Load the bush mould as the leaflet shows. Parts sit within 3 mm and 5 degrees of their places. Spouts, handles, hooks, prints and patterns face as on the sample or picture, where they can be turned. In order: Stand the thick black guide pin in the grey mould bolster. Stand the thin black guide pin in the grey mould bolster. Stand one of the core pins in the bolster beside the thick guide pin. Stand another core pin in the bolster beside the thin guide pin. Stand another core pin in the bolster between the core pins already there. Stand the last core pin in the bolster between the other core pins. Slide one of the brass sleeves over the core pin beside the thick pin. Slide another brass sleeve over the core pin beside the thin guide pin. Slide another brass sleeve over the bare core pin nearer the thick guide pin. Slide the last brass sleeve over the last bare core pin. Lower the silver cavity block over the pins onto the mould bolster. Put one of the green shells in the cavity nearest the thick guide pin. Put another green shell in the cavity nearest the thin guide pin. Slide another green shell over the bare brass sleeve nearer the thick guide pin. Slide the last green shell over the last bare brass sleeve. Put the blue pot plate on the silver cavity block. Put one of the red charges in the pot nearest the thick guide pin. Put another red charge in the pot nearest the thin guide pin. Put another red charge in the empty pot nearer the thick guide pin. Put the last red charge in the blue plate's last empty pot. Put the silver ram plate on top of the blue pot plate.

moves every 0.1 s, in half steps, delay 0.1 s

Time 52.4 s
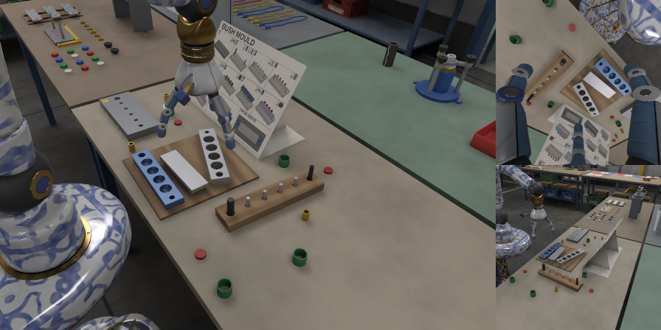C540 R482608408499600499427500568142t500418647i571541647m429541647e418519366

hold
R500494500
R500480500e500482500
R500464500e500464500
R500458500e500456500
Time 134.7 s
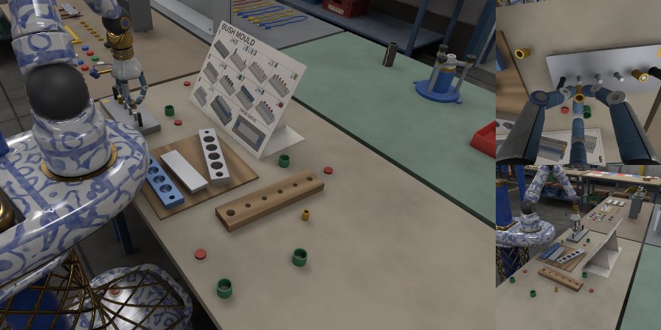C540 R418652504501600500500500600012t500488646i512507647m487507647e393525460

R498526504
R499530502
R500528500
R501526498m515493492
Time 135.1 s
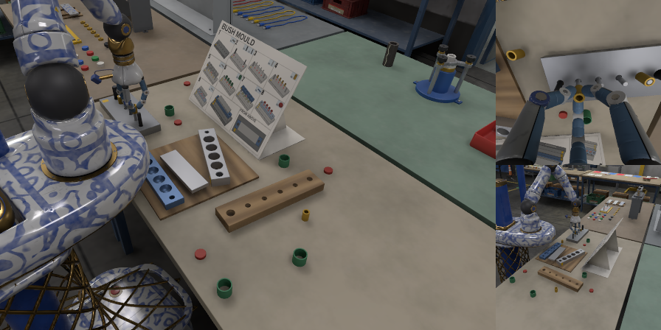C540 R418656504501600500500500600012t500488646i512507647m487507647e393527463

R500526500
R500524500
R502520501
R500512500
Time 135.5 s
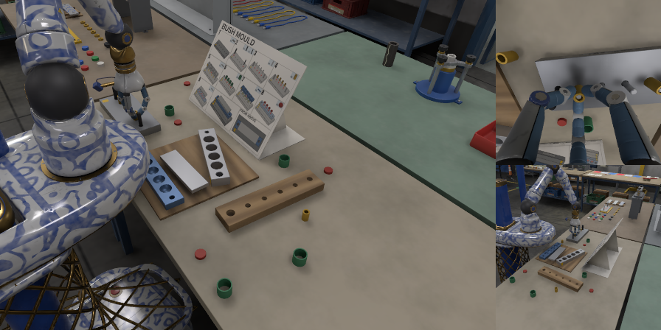C540 R418663504501600500500500600012t500487646i512507647m487507647e394530468

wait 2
R500500500t500508496i489494494m511495494
R500498500t500503499i496498499m504498499
R502498501t500499500i501500500m499500500
R502496501t500499500i501501500m499501500
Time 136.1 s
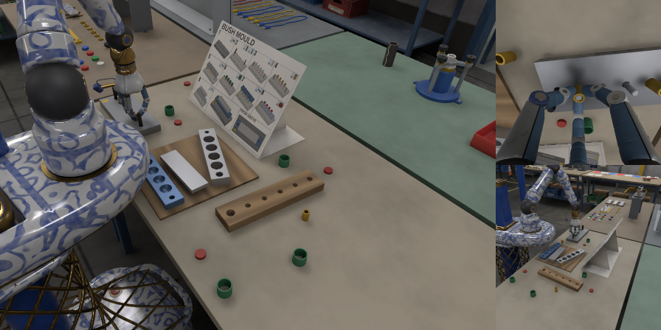C540 R418663504500600500500500600013t500487646i513507647m487507647e395531468

R500488500t500498499i501501499m499501499
R500476500t500498499i501501499m498501499
R502458501t500494500i504503500m495503500
R505448503t500491500i507504500m493504500
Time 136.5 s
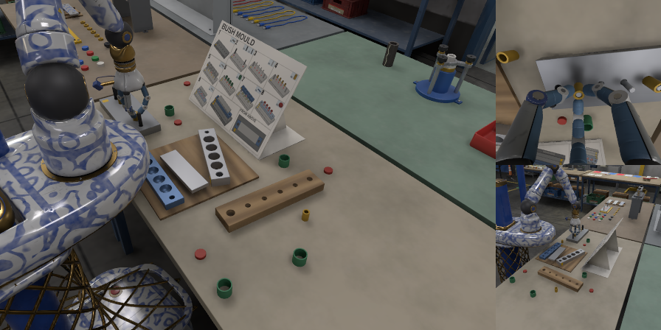C540 R418660504500600500500500600017t500484646i515508646m485508646e394529466

R520456510
R535472519t500496500
R546486524e514508513
R548494525e515512520
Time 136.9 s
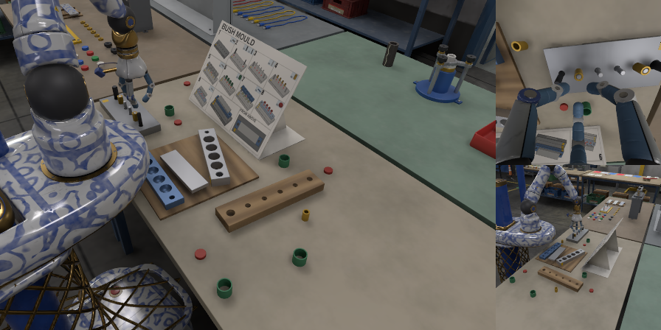C540 R421652506500600500500500600032t500476646i520512646m479512646e396525462

R539496521e515510519
R527498513e512506512
R513500506e506504505
R504500502e502502501
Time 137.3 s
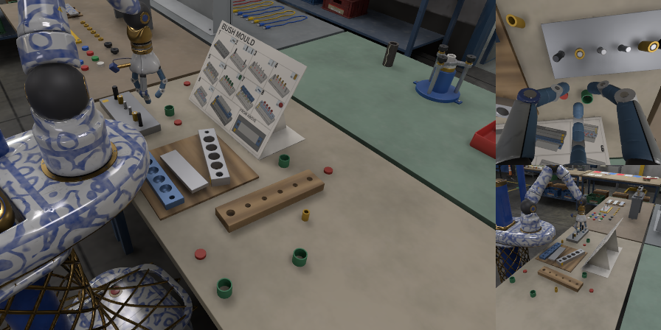C540 R430650511500600500500500600034t500475646i521512646m478512646e399527466

Re498500499
hold
hold
B494496500
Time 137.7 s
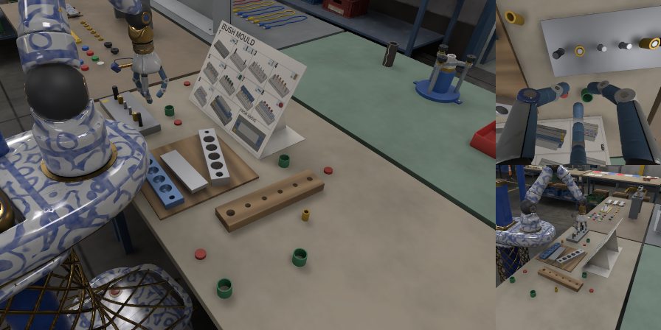C540 R431650511500600500500500600034t500475646i521512646m478512646e399528466

B483490500
B472484500
B463480500
B458477500
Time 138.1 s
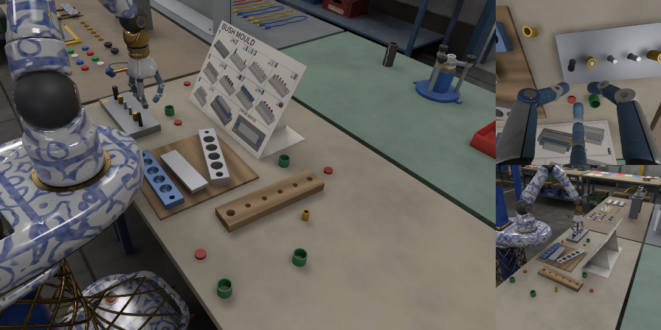C540 R429650504500600500500500600034t500475646i521512646m478512646e397528458

B456475499
B458476499
B463479500
B470483500
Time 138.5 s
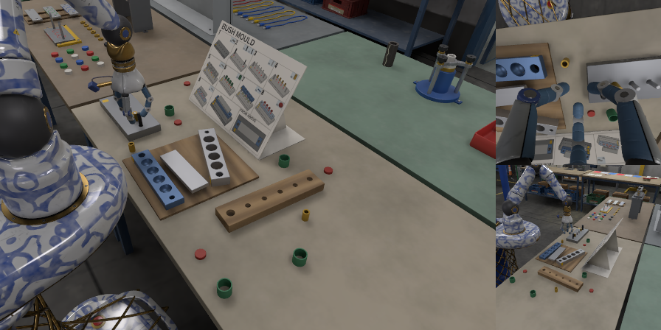C540 R424650480500600500500500600034t500475646i521512646m478512646e392528437

B480489500
B491495500
hold
hold
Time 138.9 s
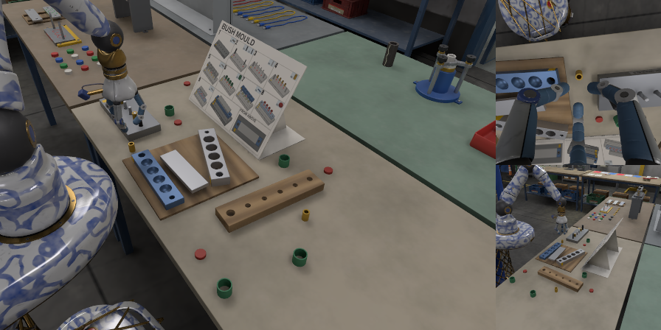C540 R421650472500600500500500600034t500475646i521512646m478512646e389528426

hold
hold
R500512500
R501526498
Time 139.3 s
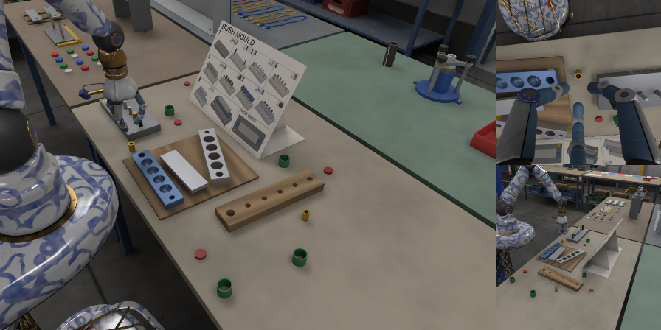C540 R421650472500600500500500600034t500475646i521512646m478512646e389528427

R500544496
R498556495
R499558497
R501552498
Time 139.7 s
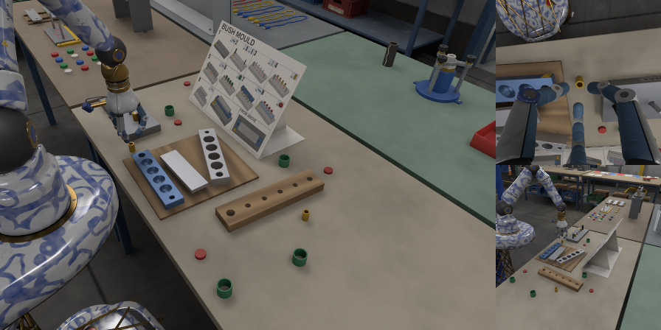C540 R421661471500600500500500600034t500475646i521512646m478512646e391532432

R501540498
R500528500502500501500
R500514500
hold
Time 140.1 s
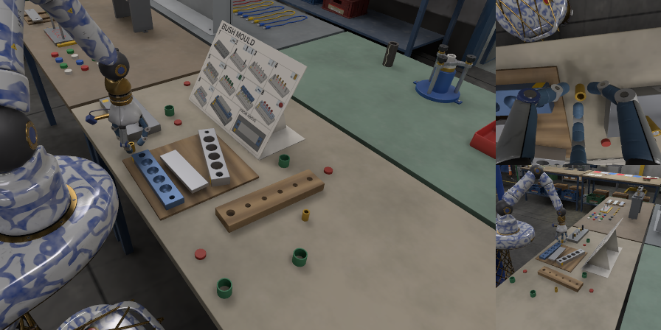C540 R421669471500600500500500600034t500475646i521512646m478512646e394537437

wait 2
Rt500502500i498499500m502499500
Rt500504500i496498500m504498500
Rt500504500
Rt500504500i496498500m504498500
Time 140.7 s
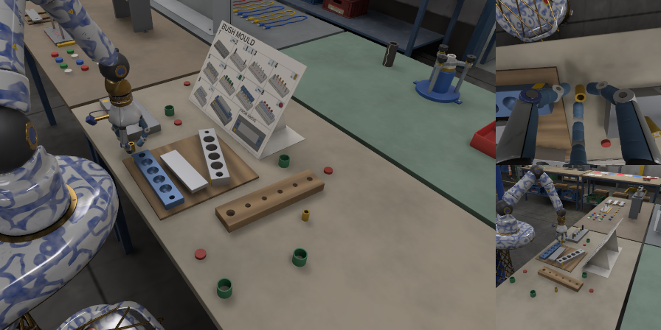C540 R421669471500600500500500600028t500478646i519511646m480511646e394537437

Rt500504500i496498500m504498500
Rt500504500i496498500m504498500
Rt500504500i496498500m504498500
Rt500504500i496497500m504498500
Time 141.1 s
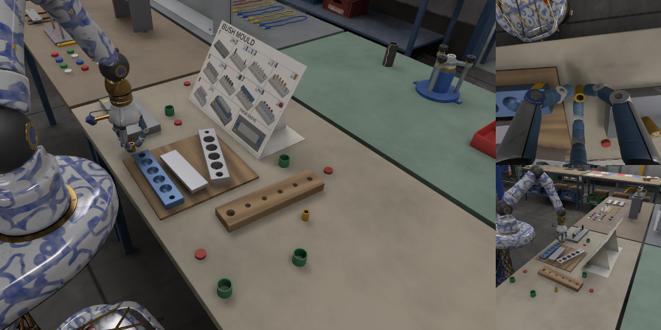C540 R421669471500600500500500600019t500483646i515509647m485509646e394537437

Rt500504500i500499500m502499500
Rt500504500m499500500
Rt500502499i495498498m504498498
Rt500505497i489495495m510494495
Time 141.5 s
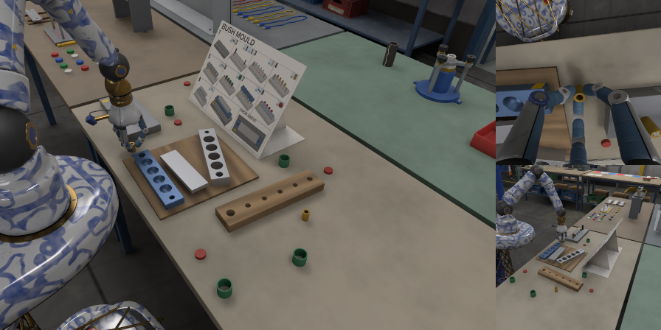C540 R421669471500600500500500600016t500487647i515508647m485509647e394537437

Rt500508495i484492492m515492492
Rt500509495m515492492
R500498500m515493492
R500488500
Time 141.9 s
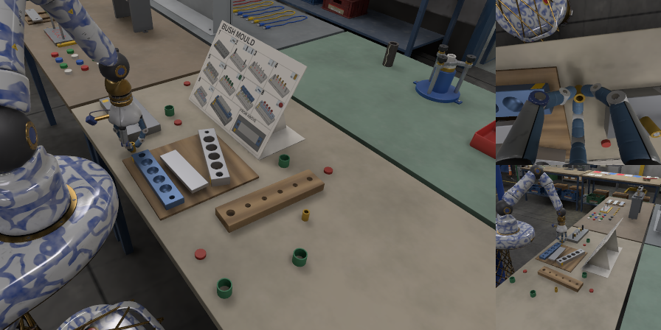C540 R421669471500600500500500600012t500488645i513506646m486507646e394537437

R500474500
R497458505i486494492e481480480
R494446517500498500500e474478476
R485446540500494500500
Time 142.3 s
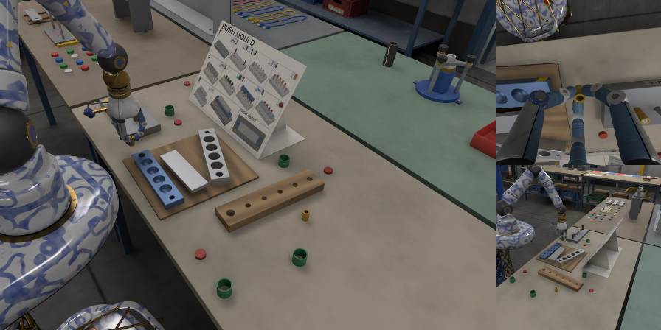C540 R421664472500600500500500600012t500488645i513506646m486507646e392534434

R479452561500492500500
R474460576498492499500
R473466584498492499500
R471480588500492500500i485495493m516493492
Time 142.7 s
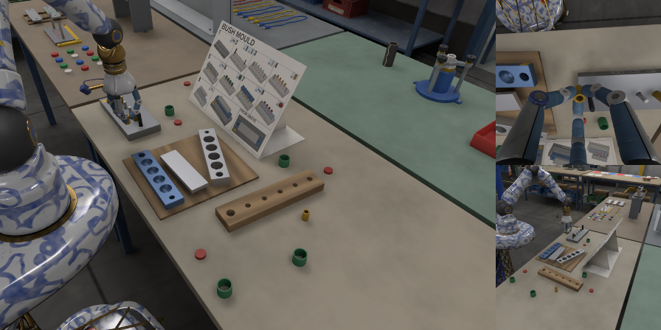C540 R416652486500600500494500600012t500488645i513506646m486507646e387534433

R469490592502492501500
R469494592502492501500e491554538
R468496589502492501500
R472498577502492501500
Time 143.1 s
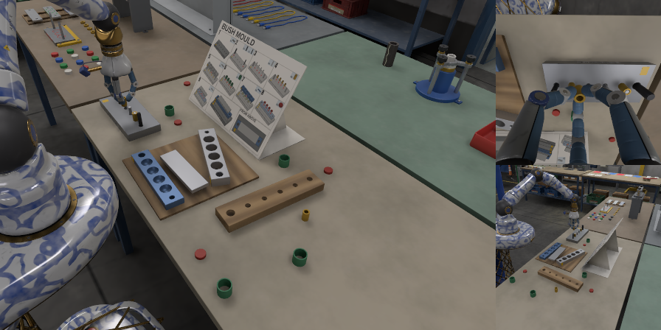C540 R411650504500600499489501599012t500488645i513507647m486507646e385544440

R480502564502494501500
R488510543502496501500
R491514524t500507497i485495492m516494492
R496508509
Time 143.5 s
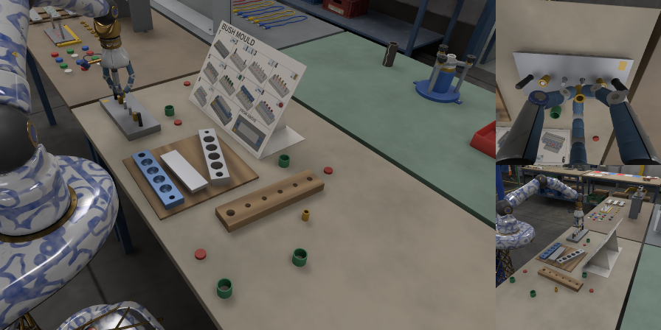C540 R405651519500600499484501599012t500488645i513507647m486507646e386555447

hold
hold
hold
R503512504505500503500
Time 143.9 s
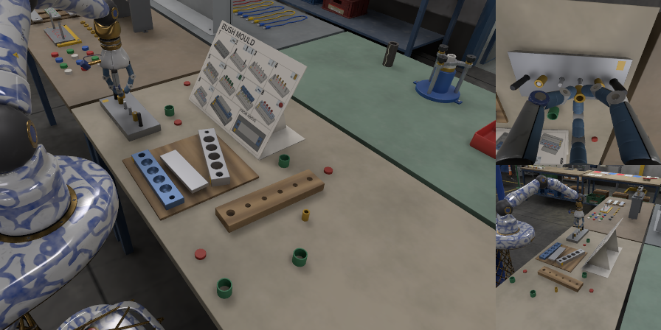C540 R405652520500600500484500599012t500488645i513507646m486508646e386556448

R505524507510500503500
R505528504
R501528503
R501526503502500501500
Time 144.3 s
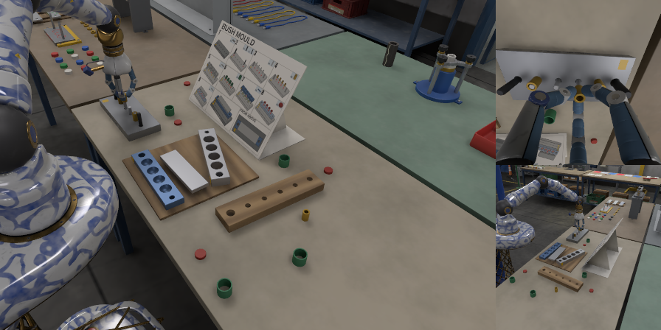C540 R406657521499600504484496599012t500488645i513507646m486508646e387557448

R500526500
R501524498
R500522500t500506497i484496492
R500512500
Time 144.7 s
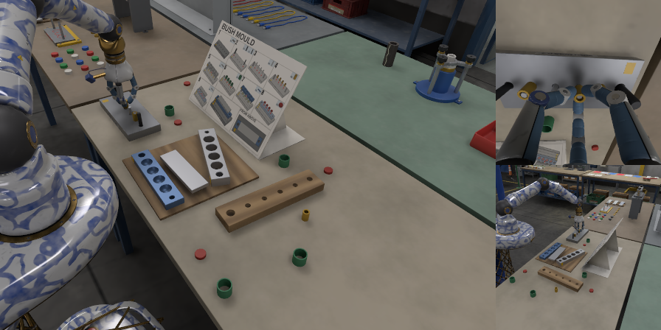C540 R406663521499600504484495599012t500488645i513507646m486508646e387560450

hold
hold
R502500501t500505498i488497495m512496494
R502498501t500502499i496499498m504498498
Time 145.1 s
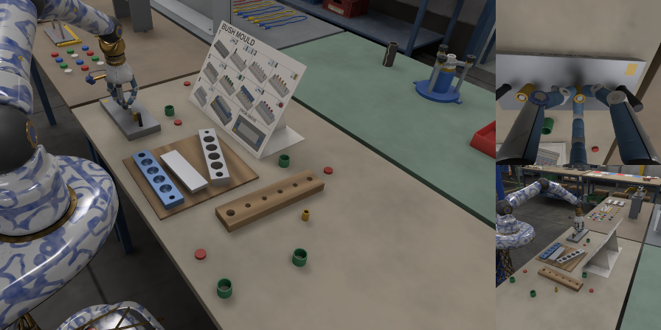C540 R406664521499600505484495599012t500488645i512507646m486508646e387560450

R502496501t500499500i501500500m499500500
R500494500t500499500i501501500m499501500
R500484500t500498500i501501500m499501500
R503470499t500498500i501501500m498501500
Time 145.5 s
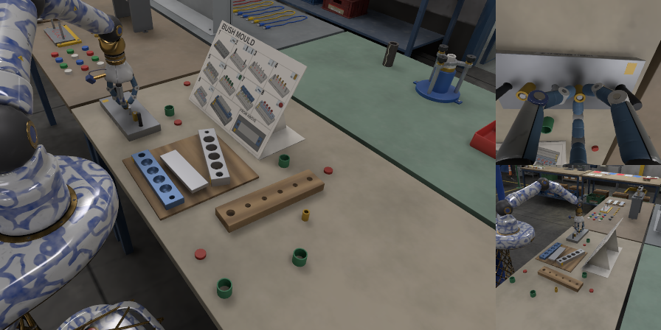C540 R406663521499600505484495599016t500486646i515508647m484509647e387560450

R511460490t500494500i504503500m496503500e496476489
R523454480t500491501i507504500m494504500
R542464463
R564478446498500499500t500495501
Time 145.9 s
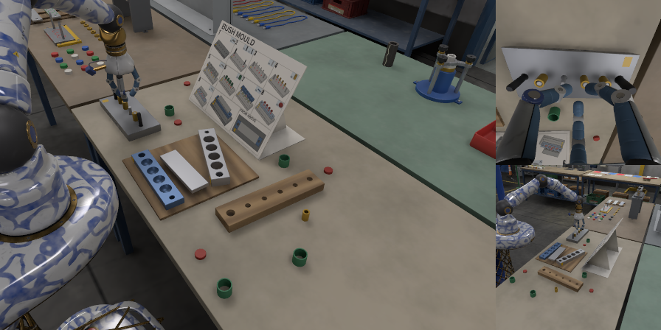C540 R410654518499600505484495599028t500479646i519511647m480512647e387554447

R577486437498502499500t500498500
R580490434498502499500
R583494433t500499500e533468483
R584498432498502499500
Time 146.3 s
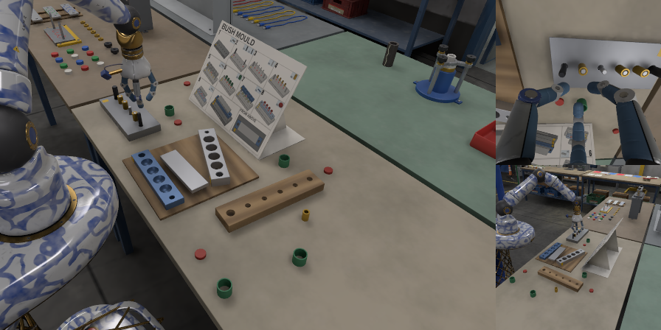C540 R426651504499600505485495599034t500476647i522512647m478513647e394544442

R582502431
R584504432498502499500
R584504432
R582504431496502498500e543488490
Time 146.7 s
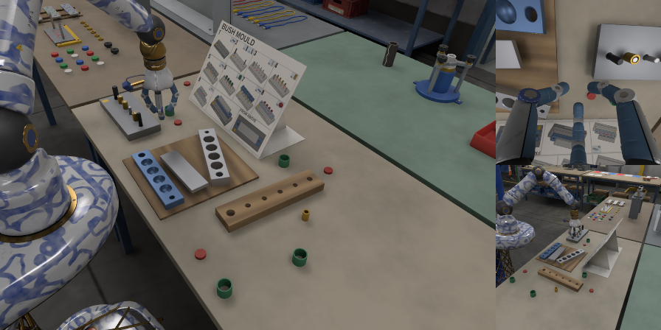C540 R445652488499600504486496599034t500475647i522512647m478513647e404538438

R582504431e542492491
R581506433e547494489
R584506432498502499500e551496487
R584504432e552498485
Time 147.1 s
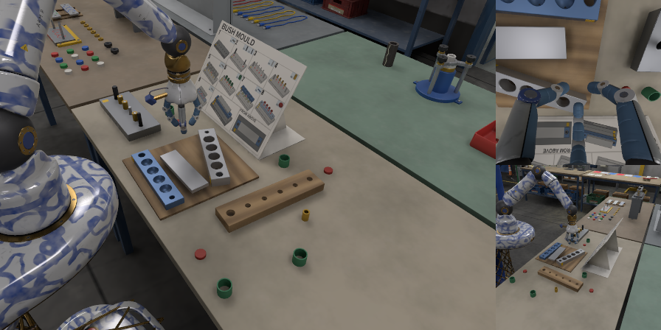C540 R461653475499600503487497599034t500475647i522512647m478513647e414535435

R582504431e552500485
R582504431498502499500
R581504433
R584504432498502499500
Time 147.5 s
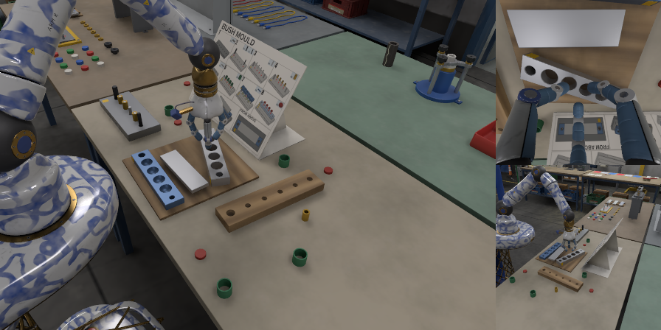C540 R482654458499600502488498599034t500475647i522512647m478513647e427535432

R584504432
R582504431e553516481
R582506431498502499500
R581504433
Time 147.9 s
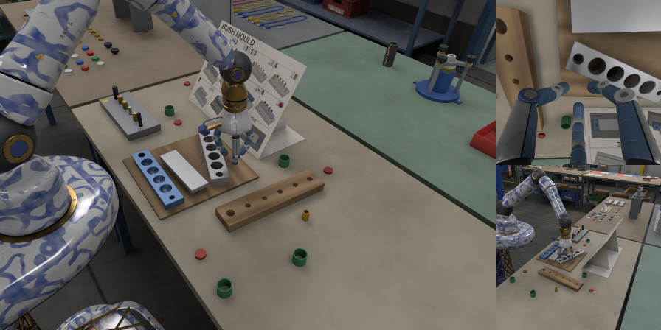C540 R500655442499600502489498599034t500475647i522512647m478513647e440538427

R582504431499502497500
R582504431
R581504433e556530476
R581504433498502499500
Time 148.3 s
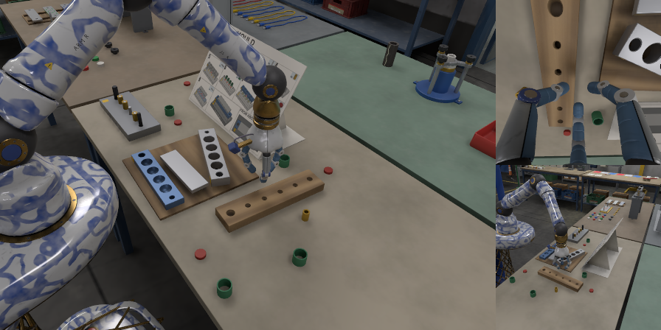C540 R516656429499600501490499599034t500475647i522512647m478513647e453543421

R582504431
R581504433
R571506441501502498500
R559508451
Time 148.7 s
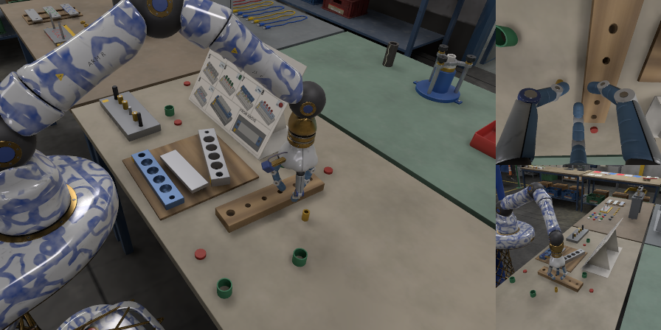C540 R536657412499600500491499600034t500475647i522512647m478513647e466551414

R541512466
R523514480
R509510491
hold
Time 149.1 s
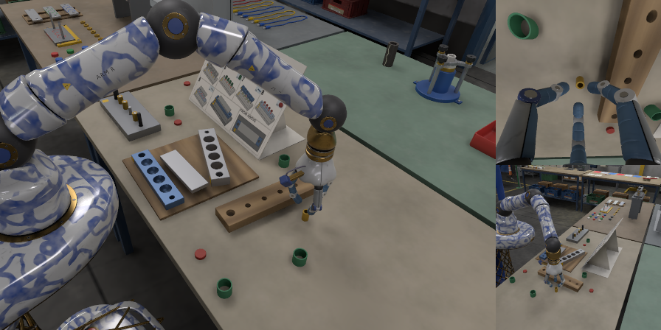C540 R544660406499600501492499600034t500475647i522512647m478513647e473558408

hold
hold
R501508503498500499500
R500520504
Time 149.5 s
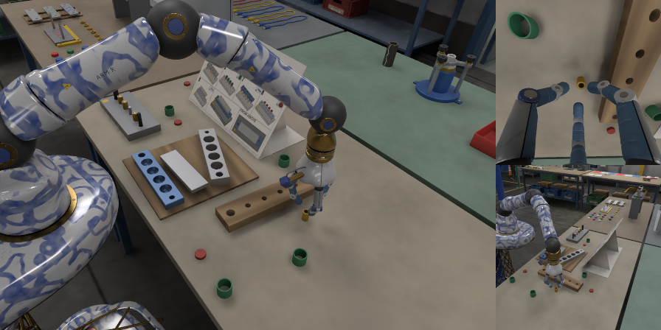C540 R544660405500600501492499600034t500475647i522512647m478513647e473558408

R497532505e503522512
R498538504
R499532502
R500522500
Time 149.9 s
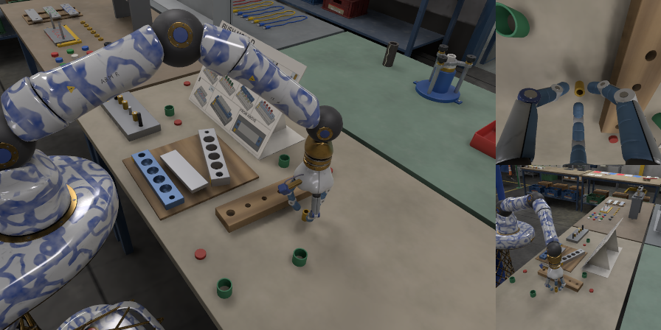C540 R544667406500600500492500600034t500475647i522512647m478513647e474562409

R500512500
hold
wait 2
Rt500506500i495497500m505497500
hold
